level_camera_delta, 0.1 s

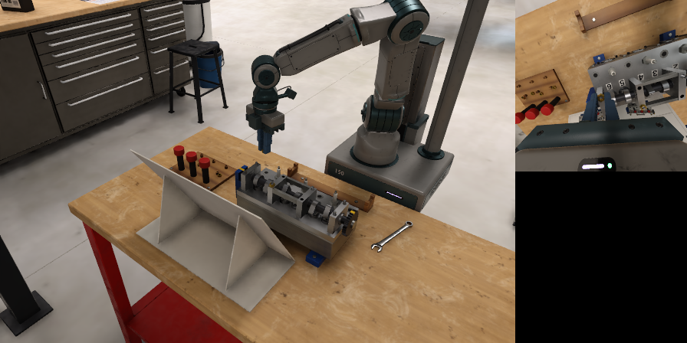R 20 577 928, 0 100 0, 64 0 -77, 12. Base. Camera 783, 0 58 81, 100 0 0

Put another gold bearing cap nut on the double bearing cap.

R519499481500462500488 B500500500
